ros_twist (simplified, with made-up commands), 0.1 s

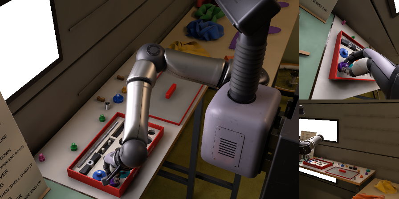R 345 145 46, 1 0 -100, 87 -49 0, 11, tips 13 27 105, 20 51 105, 6 50 105, -9 36 48. Base. Camera -87 762 914, 36 -70 -61, -89 -46 0

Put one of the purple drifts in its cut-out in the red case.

twist: {linear: {x: -0.006, y: -0.005, z: -0.026}, angular: {x: 0.00, y: 0.00, z: 0.00}}
gripper: {position: 0.000}
thumb: {thumb_x: 0.000, thumb_y: 0.000, thumb_z: 0.000}
index: {index_x: 0.000, index_y: 0.000, index_z: 0.000}
middle: {middle_x: 0.000, middle_y: 0.000, middle_z: 0.000}
ring: {ring_x: 0.000, ring_y: 0.000, ring_z: 0.000}
cmd_vel: {linear: {x: 0.000, y: 0.000}, angular: {z: 0.00}}
